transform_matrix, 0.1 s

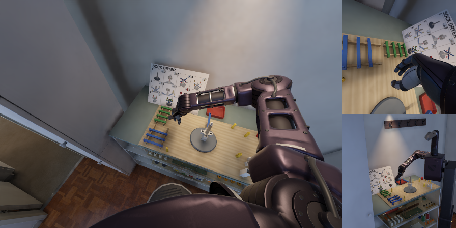R 465 -123 167, -24 -10 -97, 94 22 -26, 21, tips 13 23 105, 20 56 105, 5 56 106, -8 34 56, -18 33 50. Base. Camera 124 -17 710, 59 -12 -80, -20 -98 0
matrix: -0.239 0.941 -0.240 0.465 0.970 0.221 -0.099 -0.123 -0.040 -0.257 -0.966 0.167; gripper: 0.021; thumb: 0.013 0.023 0.105; index: 0.020 0.056 0.105; middle: 0.005 0.056 0.106; ring: -0.008 0.034 0.056; little: -0.018 0.033 0.050
base: 0.000 0.000 0.000

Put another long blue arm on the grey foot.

matrix: 0.014 0.981 -0.191 0.479 1.000 -0.018 -0.021 -0.071 -0.024 -0.191 -0.981 0.139; ring: -0.008 0.034 0.055
